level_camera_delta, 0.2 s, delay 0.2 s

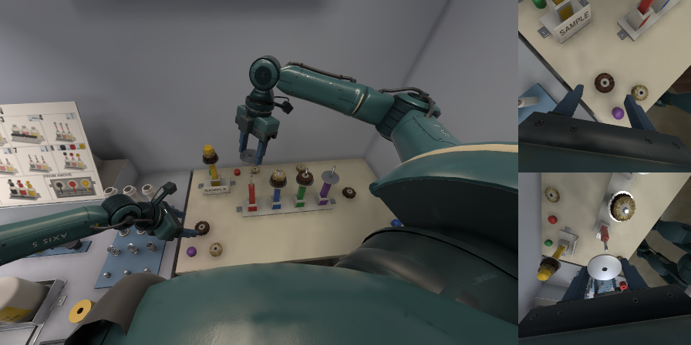R -24 354 400, -19 97 -16, 67 1 -75, 57. L -222 540 285, 36 88 32, 67 0 -75, 74. Base. Head -31 47. Camera 621, 0 73 68, 100 0 0

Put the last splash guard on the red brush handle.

R500538492499500500484 L500500500 B500500500
